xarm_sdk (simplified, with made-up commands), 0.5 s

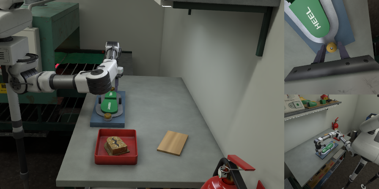R 612 239 49, 0 0 -100, -96 26 0, 40. Base. Camera 685 -1203 607, 6 92 -38, 100 -4 5
arm.set_servo_cartesian([612.4, 239.0, 48.5, 180.0, -0.3, -105.3])
arm.set_gripper_position(308)
base.move(0.0, 0.0, 0.0)

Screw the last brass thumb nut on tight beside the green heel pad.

arm.set_servo_cartesian([612.3, 238.7, 48.7, 179.6, -0.1, -40.0])
base.move(-0.1, -0.2, 0.0)
